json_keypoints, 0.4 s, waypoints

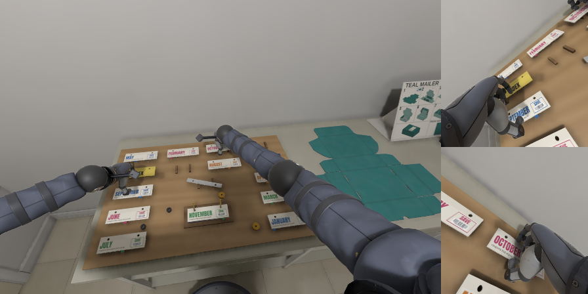R 731 -82 882, 0 0 -100, 100 0 0, 26, tips 16 19 107, 16 75 107, 6 44 69, -10 41 62, -22 39 56. L 542 283 943, 0 0 -100, -100 1 0, 37, tips 15 -11 113, 15 -83 114, 6 -43 74, -10 -40 66, -22 -39 59. Base. Camera 129 -10 1550, 67 -9 -73, -13 -99 0
{"right": {"points": [731.3, -82.6, 1001.7, 708.0, -82.0, 881.7, 753.8, -82.1, 881.6], "thumb": [16.2, 18.5, 106.7], "index": [16.3, 75.1, 107.3], "middle": [6.3, 43.6, 69.5], "ring": [-9.5, 40.9, 62.1], "little": [-21.6, 39.4, 56.3]}, "left": {"points": [542.2, 283.1, 1062.8, 513.2, 282.9, 942.8, 570.5, 282.4, 942.7], "thumb": [15.2, -10.8, 113.3], "index": [15.1, -82.8, 114.1], "middle": [6.3, -43.3, 74.2], "ring": [-10.0, -40.5, 65.8], "little": [-21.7, -39.0, 59.3]}, "base": [0.0, 0.0, 0.000]}

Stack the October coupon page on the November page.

{"right": {"points": [721.0, -79.1, 1069.1, 698.8, -78.4, 949.2, 742.5, -78.5, 949.1], "thumb": [16.0, 19.6, 106.5], "index": [16.2, 73.3, 106.8], "middle": [6.3, 43.6, 69.3], "ring": [-9.6, 41.1, 62.1], "little": [-21.4, 39.3, 56.2]}, "left": {"points": [540.7, 282.4, 1063.3, 512.8, 282.1, 943.2, 569.7, 281.7, 943.5], "thumb": [15.1, -10.7, 113.3], "index": [15.0, -83.1, 113.9], "middle": [6.3, -43.4, 73.7], "ring": [-10.1, -39.8, 65.1], "little": [-21.4, -39.0, 59.3]}}
